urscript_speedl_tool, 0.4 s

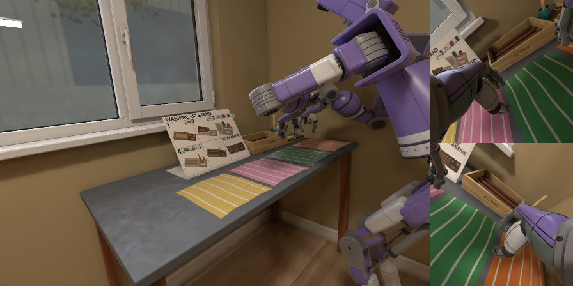R 493 212 1131, 0 100 0, -65 0 76, 46, tips 15 17 124, 24 77 125, 6 77 125, -10 40 66. L 342 211 1001, 0 100 0, 65 -1 -76, 46, tips 15 -16 124, 24 -77 125, 6 -77 125, -10 -40 66. Base. Camera 329, -2 21 98, 100 8 0

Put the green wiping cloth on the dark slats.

speedl(in_tool([0.002, 0.000, 0.041, 0.00, 0.00, 0.00]), a=5) # right
rq_move(134) # right
set_thumb([0.000, 0.000, 0.000]) # right
set_index([0.000, 0.000, 0.000]) # right
set_middle([0.000, 0.000, 0.000]) # right
set_ring([0.000, 0.000, 0.000]) # right
speedl(in_tool([0.000, 0.001, 0.041, 0.00, 0.00, 0.00]), a=5) # left
rq_move(133) # left
set_thumb([0.000, 0.000, 0.000]) # left
set_index([0.000, 0.000, 0.000]) # left
set_middle([0.000, 0.000, 0.000]) # left
set_ring([0.000, 0.000, 0.000]) # left
set_base([0.000, 0.000, 0.000])
